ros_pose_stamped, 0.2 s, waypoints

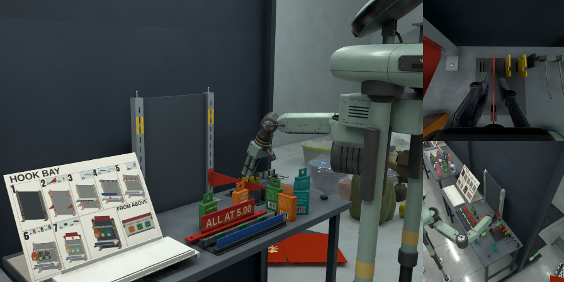R 801 -214 104, 42 0 -91, 0 -100 0, 20. Base. Camera -334 1077 575, 71 -67 -19, -69 -73 0
pose: {position: {x: 0.8011, y: -0.2140, z: 0.1040}, orientation: {x: 0.976, y: 0.002, z: 0.217, w: 0.001}}
gripper: {position: 0.0200}
base: {forward: 0.0000, left: 0.0000, turn_left: 0.000}

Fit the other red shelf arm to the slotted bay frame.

pose: {position: {x: 0.8074, y: -0.2147, z: 0.0905}, orientation: {x: 0.976, y: 0.001, z: 0.217, w: 0.001}}
base: {forward: 0.0001, left: 0.0001, turn_left: 0.000}
